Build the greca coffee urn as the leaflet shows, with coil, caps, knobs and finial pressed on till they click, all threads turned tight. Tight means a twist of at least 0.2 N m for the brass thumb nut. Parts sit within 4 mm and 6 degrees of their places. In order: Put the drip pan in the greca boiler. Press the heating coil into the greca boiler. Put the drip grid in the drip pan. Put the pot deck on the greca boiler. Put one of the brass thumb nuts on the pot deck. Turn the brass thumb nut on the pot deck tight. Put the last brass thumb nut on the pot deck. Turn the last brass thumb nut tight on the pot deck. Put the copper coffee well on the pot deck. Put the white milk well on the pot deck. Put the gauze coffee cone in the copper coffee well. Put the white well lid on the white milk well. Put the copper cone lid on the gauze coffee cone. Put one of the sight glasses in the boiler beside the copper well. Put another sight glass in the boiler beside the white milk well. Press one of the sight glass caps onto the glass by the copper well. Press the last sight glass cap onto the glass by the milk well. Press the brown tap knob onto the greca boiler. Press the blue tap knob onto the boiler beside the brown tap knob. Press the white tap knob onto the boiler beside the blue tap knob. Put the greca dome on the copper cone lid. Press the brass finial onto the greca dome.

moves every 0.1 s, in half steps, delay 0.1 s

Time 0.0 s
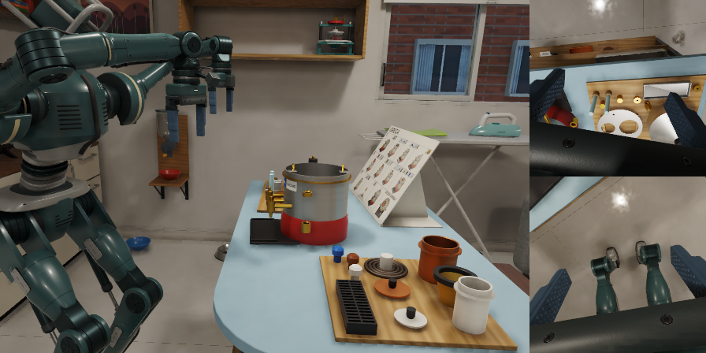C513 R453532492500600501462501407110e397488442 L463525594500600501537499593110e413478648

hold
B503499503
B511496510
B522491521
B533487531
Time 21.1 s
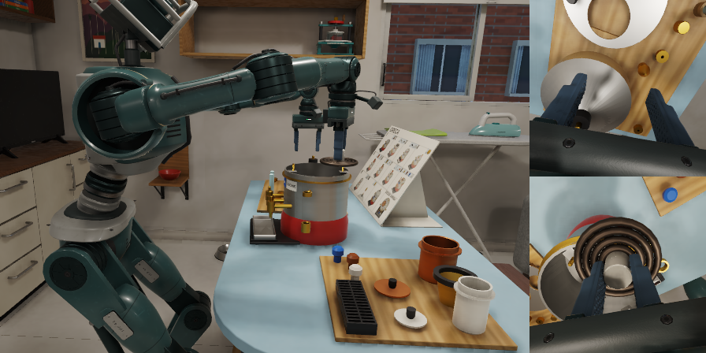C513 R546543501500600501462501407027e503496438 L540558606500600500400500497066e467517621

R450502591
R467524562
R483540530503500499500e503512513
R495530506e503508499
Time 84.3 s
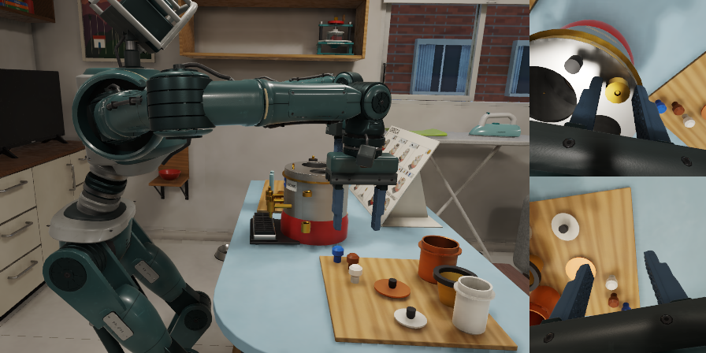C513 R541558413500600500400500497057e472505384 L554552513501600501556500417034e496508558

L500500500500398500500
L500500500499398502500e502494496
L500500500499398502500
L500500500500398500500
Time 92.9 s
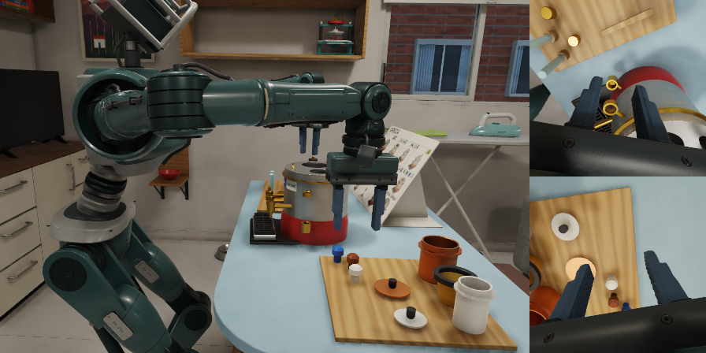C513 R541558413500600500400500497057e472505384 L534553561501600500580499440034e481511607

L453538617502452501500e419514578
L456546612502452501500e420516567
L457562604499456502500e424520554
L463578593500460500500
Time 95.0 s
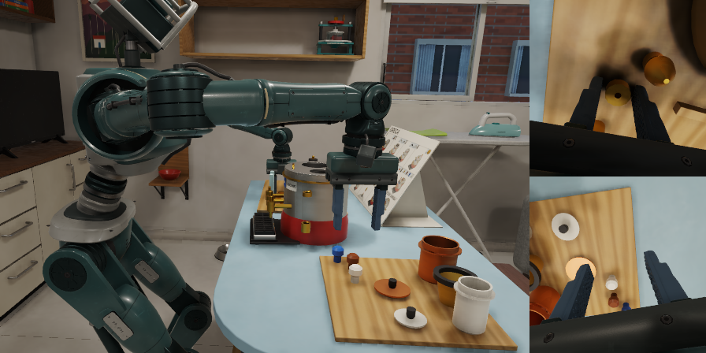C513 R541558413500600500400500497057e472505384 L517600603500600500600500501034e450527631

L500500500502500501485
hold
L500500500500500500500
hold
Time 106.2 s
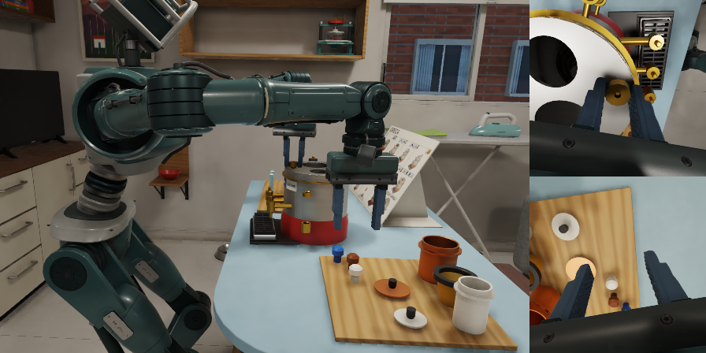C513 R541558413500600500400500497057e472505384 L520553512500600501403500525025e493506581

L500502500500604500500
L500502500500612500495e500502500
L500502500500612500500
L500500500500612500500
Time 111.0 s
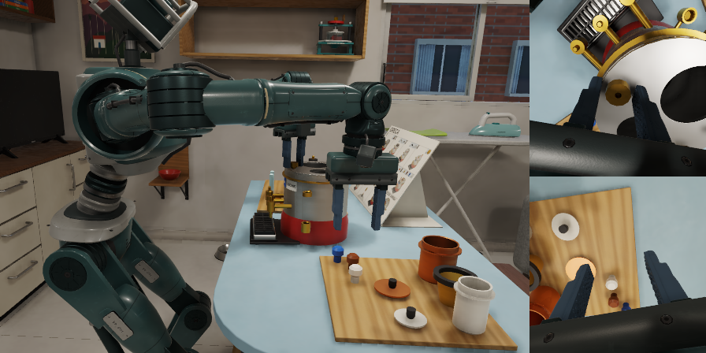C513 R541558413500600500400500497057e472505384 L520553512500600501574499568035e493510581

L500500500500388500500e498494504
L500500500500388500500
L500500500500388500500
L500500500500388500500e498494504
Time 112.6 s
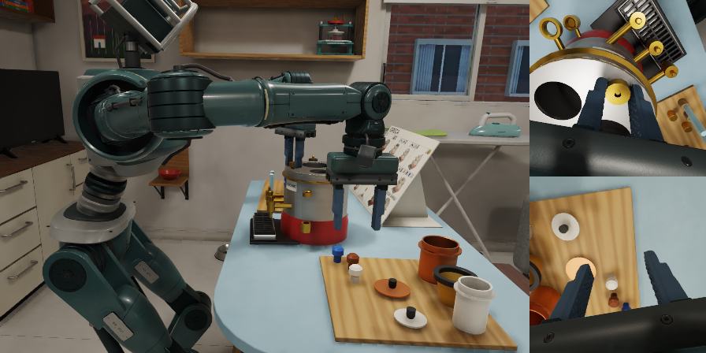C513 R541558413500600500400500497057e472506384 L520553512500600501444499583025e493508581

L498500499500612500500
L498500499500612500500e501500498
L498500499500610500500
L498500499500612500500
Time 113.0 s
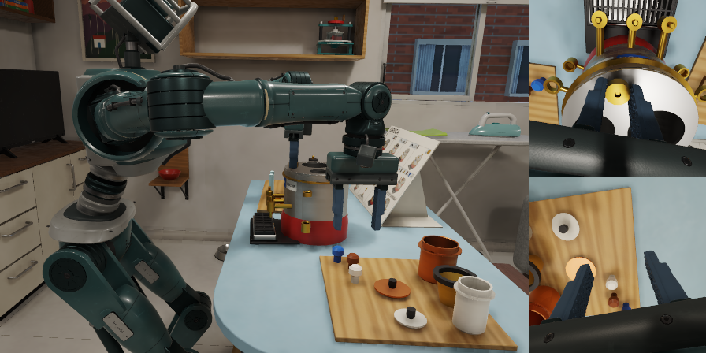C513 R541558413500600500400500497057e472505384 L520553512500600501524499597025e493509581

L500500500500612500500
L500500500500612500500
L499500502500612500500e501498498
L499500502500610500500
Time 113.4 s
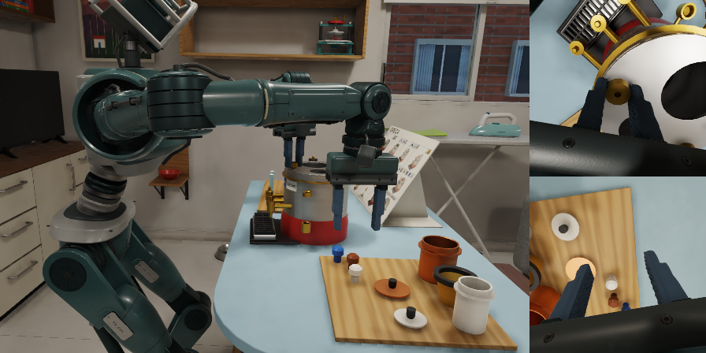C513 R541558413500600500400500497057e472505384 L520553512500600501588499547025e493510581

L500500500500610500500
L500500500500612500500
L500500500500612500500
L500500500500610500500e500502500
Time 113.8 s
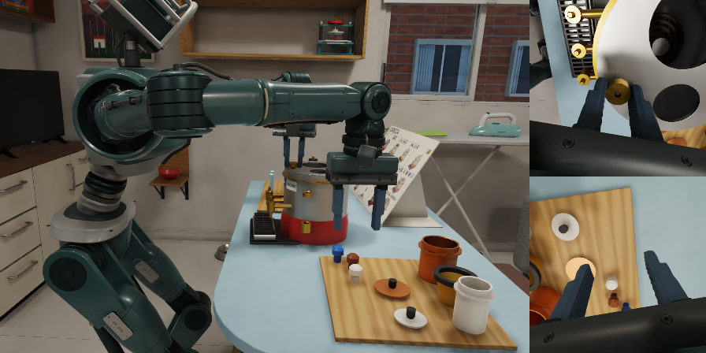C513 R541558413500600500400500497057e472505384 L520553512500600501594500467025e493511581

L500500500500610500500
L500500500500612500500
L500500500500612500500e500500500
L500500500500610500500
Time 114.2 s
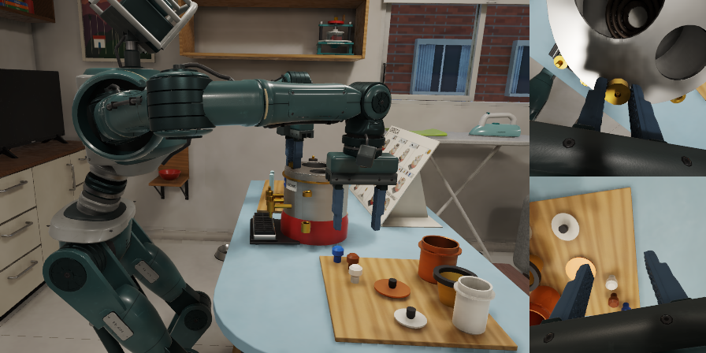C513 R541558413500600500400500497057e472505384 L520553512500600501539501408025e493512580

L500500500500612500500
L500500500500612500500
L500500500500610500500e499498502
L500500500500598500500
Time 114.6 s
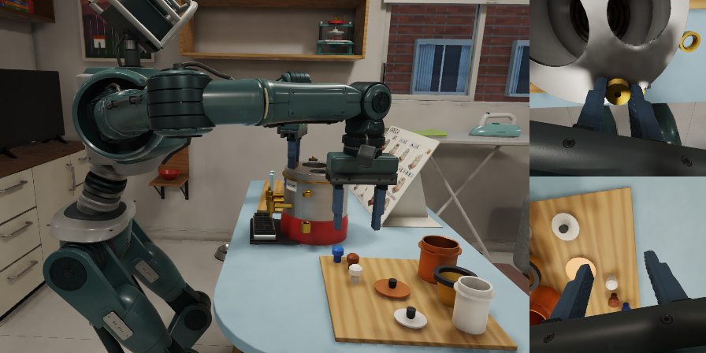C513 R541558413500600500400500497057e472505384 L520553512500600501458501409025e493513580

L500500500500578500500
L500500500500546500500
L500500500500516500500
hold
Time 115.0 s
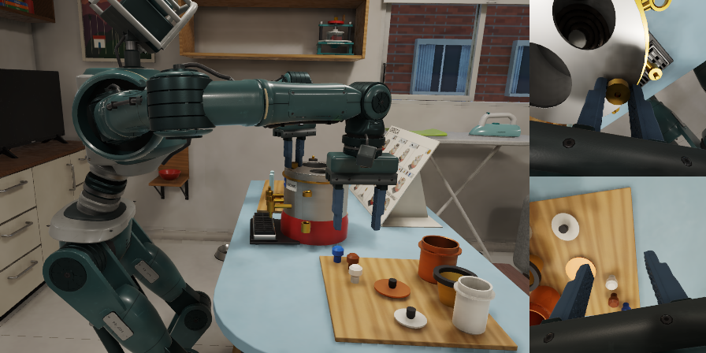C513 R541558413500600500400500497057e472505384 L520553512500600501416501446025e493513580

hold
L500500500500468500510
L500500500500434500509
L500500500500410500500e499492502
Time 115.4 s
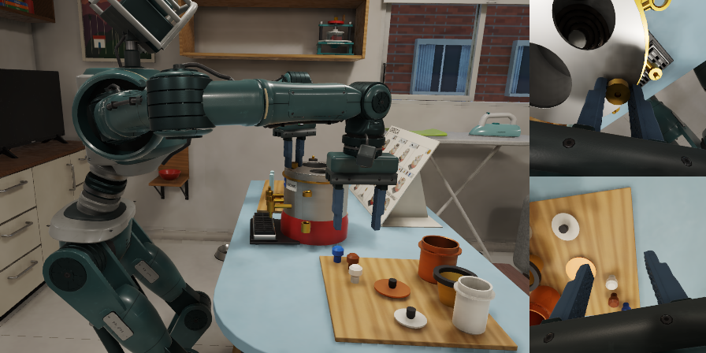C513 R541558413500600500400500497057e472505384 L520553512500600501420501440026e493513580

L500500500500396500500
L500498500500390500500
L500500500500388500500
L500500500500388500500
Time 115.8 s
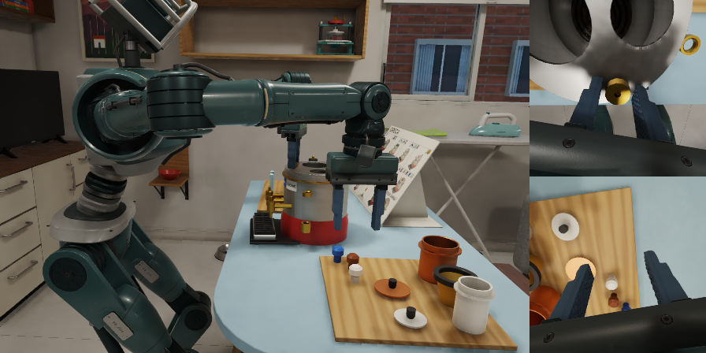C513 R541558413500600500400500497057e472505384 L520553512500600501482501402034e493512581

L500500500500388500500e499494502
L500500500500390500500
L500500500500390500500
L500500500500388500500
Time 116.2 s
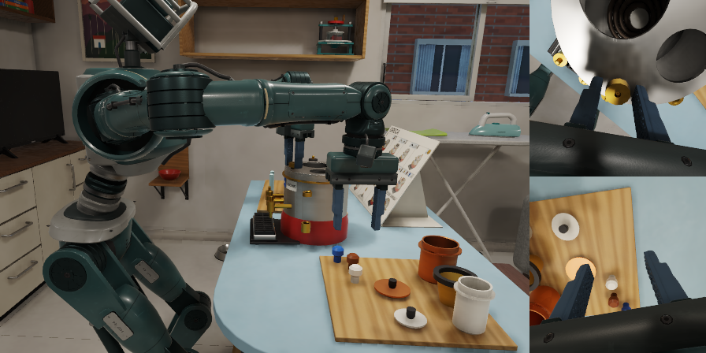C513 R541558413500600500400500497057e472505384 L520553512501600501552500415034e493511581

L500500500500388500500e499494502
L500500500500390500500
L500500500500388500500
L500500500499390502500e499496502
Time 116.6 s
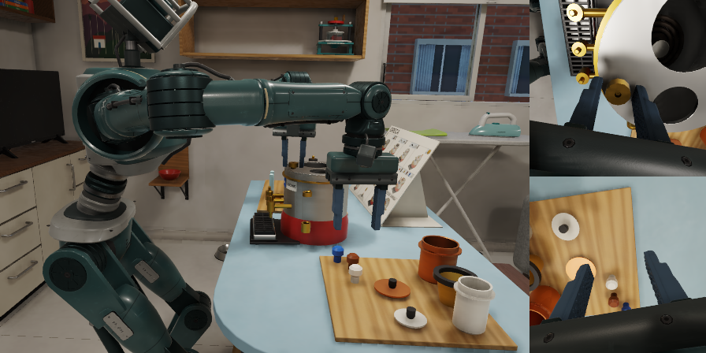C513 R541558413500600500400500497057e472505384 L520553512501600501600499492034e493511581

L500500500499388502500
L500500500502388501500
L500500500502388501500e499494502
L500500500500390500500
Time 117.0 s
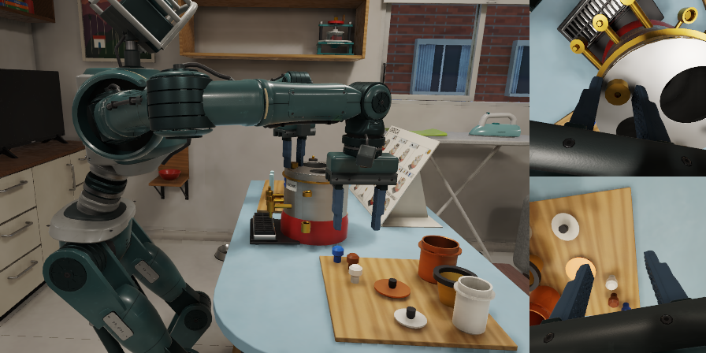C513 R541558413500600500400500497057e472505384 L520553512500600501573499568034e493510581

L500500500500388500500
L500502500500390500500e498496504
L500500500500388500500
L500498500500388500500
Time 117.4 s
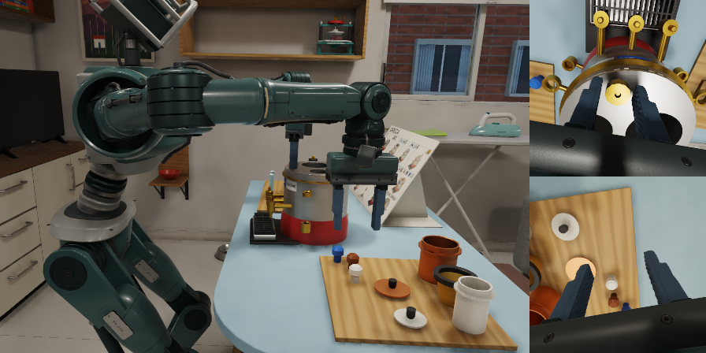C513 R541559413500600500400500497057e472505384 L520553512500600501499499600034e493509581

L500498500500388500500e498492504
L500500500500390500500
L500500500500390500500
L500500500500404500500e497488501
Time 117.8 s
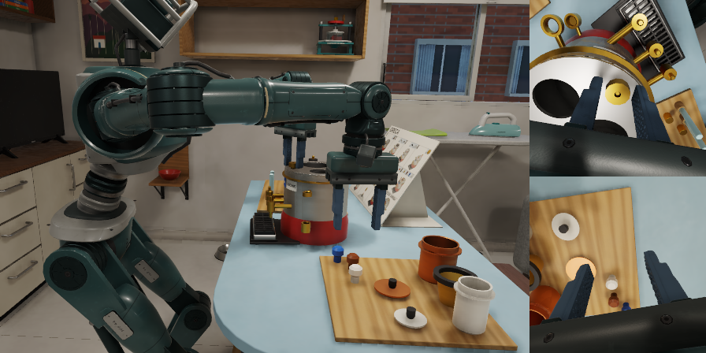C513 R541558413500600500400500497057e472505384 L520553512500600501425499566034e493507581

L500500500500426500486
L500500500500486500500
L500500500500548500500
L500500500500586500500
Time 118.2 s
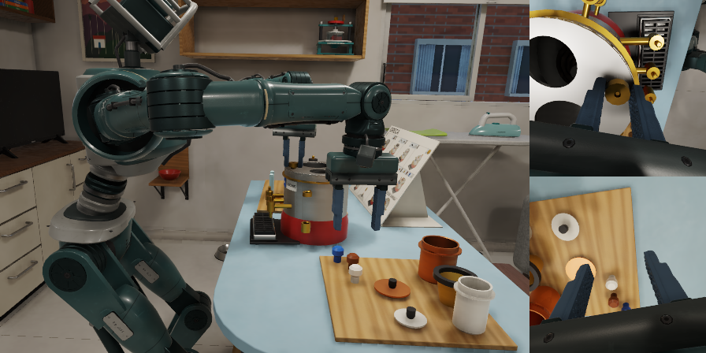C513 R541558413500600500400500497057e472505384 L520553512500600501403500525026e493506581

L500500500500604500500
L500500500500610500494
L500500500500612500500e501500498
L500500500500612500500
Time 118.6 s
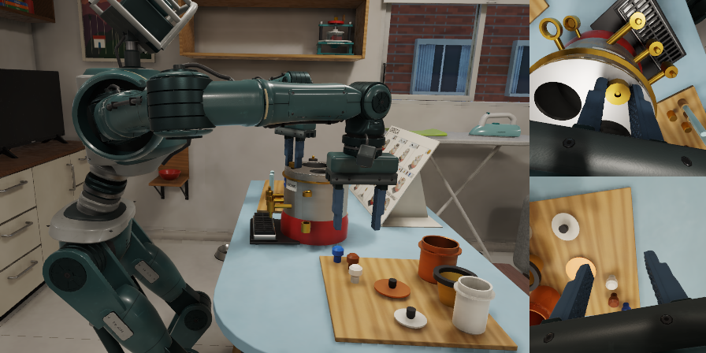C513 R541558413500600500400500497057e472505384 L520553512500600501444499583025e493508581

L500500500500610500500
L500500500500610500500
L500500500500612500500
L500500500500612500500e499498502
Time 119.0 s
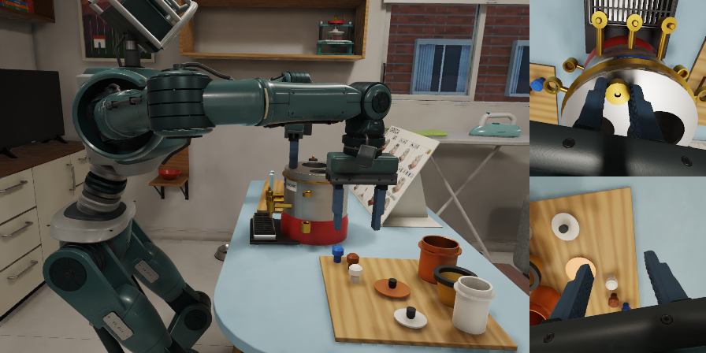C513 R541558413500600500400500497057e472505384 L520553512500600501513499599025e493509581

L500500500500612500500
L500500500500612500500
L500500500500610500500
L500500500500612500500
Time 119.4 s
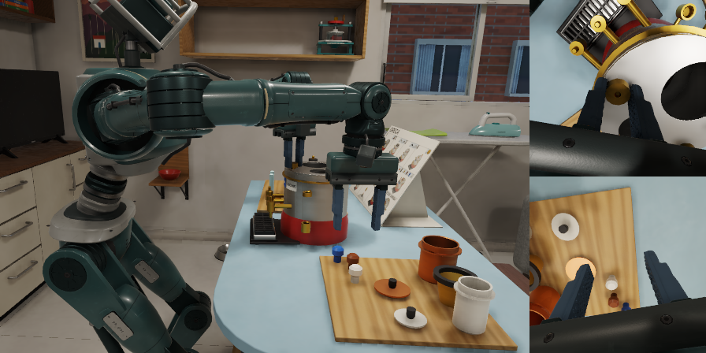C513 R541558413500600500400500497057e472505384 L520553512500600501588499548025e493510581

L500500500500610500500e500500500
L500500500500610500500
L500500500500612500500
L500500500500612500500
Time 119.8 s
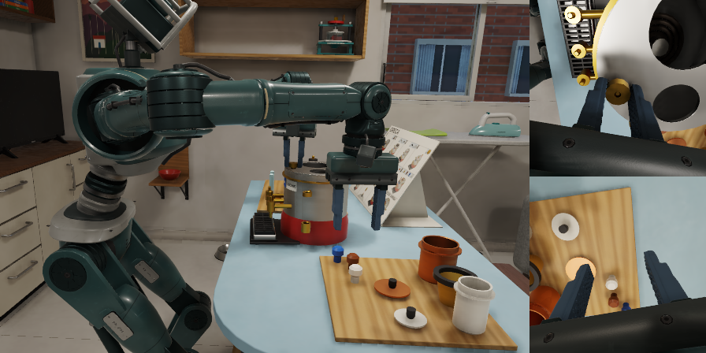C513 R541558413500600500400500497057e472505384 L520553512501600501594500467025e493511581

L500500500500612500500e500500500
L500500500500612500500
L500500500500610500500
L500500500500610500500
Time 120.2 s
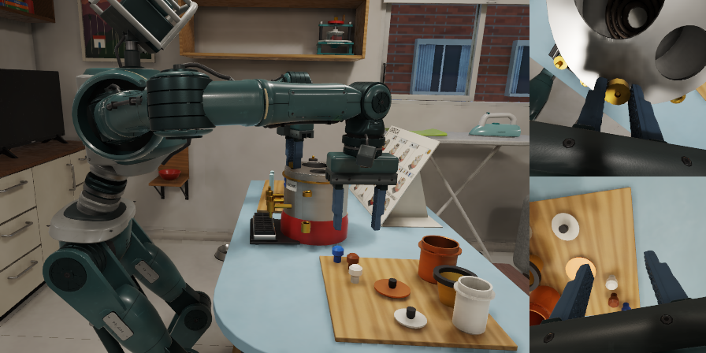C513 R541558413500600500400500497057e472505384 L520553512501600501538501408025e493511581

L500500500500610500500e500498500
L500500500500612500500
L500500500500608500500
L500500500500598500500
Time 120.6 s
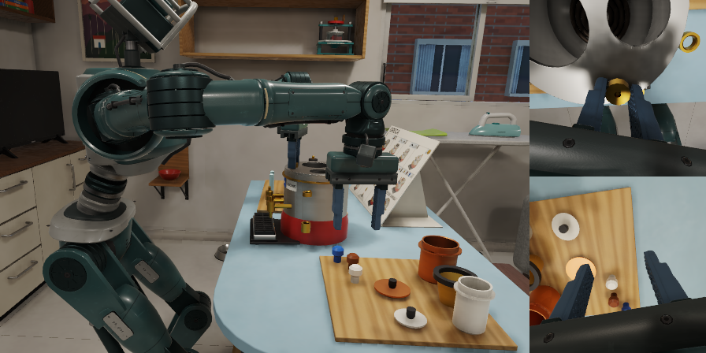C513 R541558413500600500400500497057e472505384 L520553512501600501458501409025e493512581

L500500500500580500500
L500500500500548500500
hold
hold
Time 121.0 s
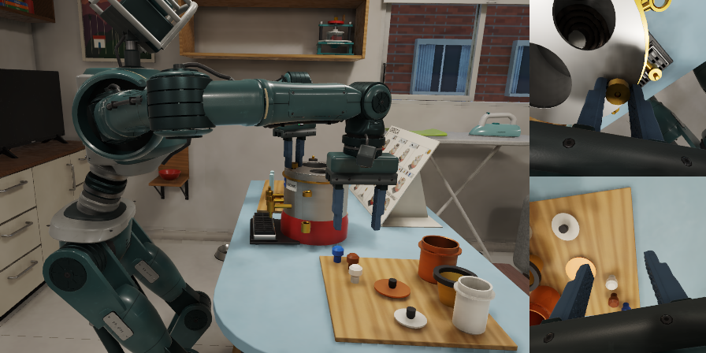C513 R541558413500600500400500497057e472505384 L520553512500600501416501446025e493513580

hold
L500500500500468500510
L500500500500434500509e499492502
L500500500500414500500
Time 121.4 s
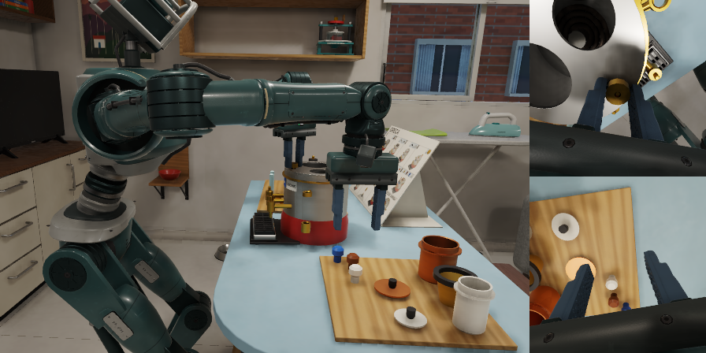C513 R541558413500600500400500497057e472505384 L520553512500600501420501440027e493513580

L500498500500404500500
L500500500499398502500
L500500500500398500500
L499500502500398500500e500492500
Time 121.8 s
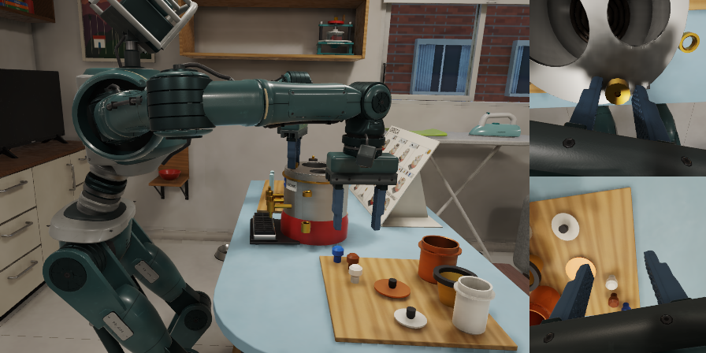C513 R541558413500600500400500497057e472505384 L520553512500600501478501403034e493512580

L498500499500398500500
L500500500500398500500
L500500500500398500500
L500500500500398500500e499494502
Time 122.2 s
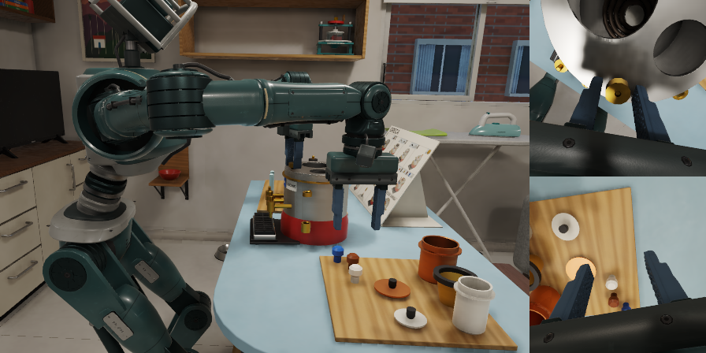C513 R541558413500600500400500497057e472505384 L520553512501600501542500409034e493512581

L500500500502400501500
L500500500499398502500
L500500500500398500500
L500500500500398500500e499494502
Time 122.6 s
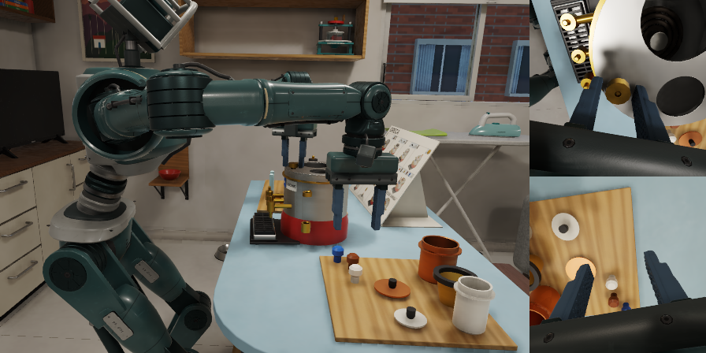C513 R541558413500600500400500497057e472505384 L520553512500600501596500473034e493511581

L500500500500398500500
L500500500500398500500
L500500500500398500500
L500500500500398500500e499494502
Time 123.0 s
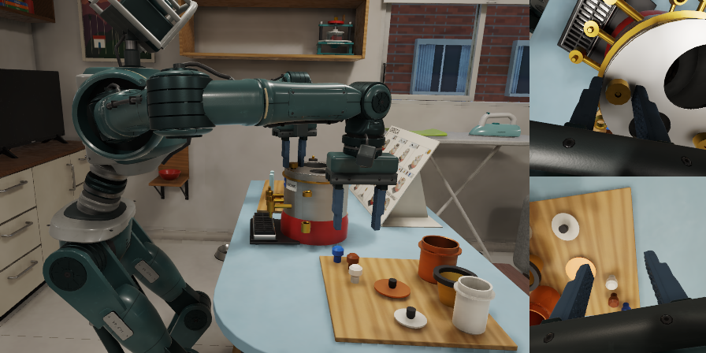C513 R541558413500600500400500497057e472505384 L520553512500600501588499547034e493510581

L500500500500400500500
L500498500500410500500
L500500500499428502486
L500500500499486502500e499496502
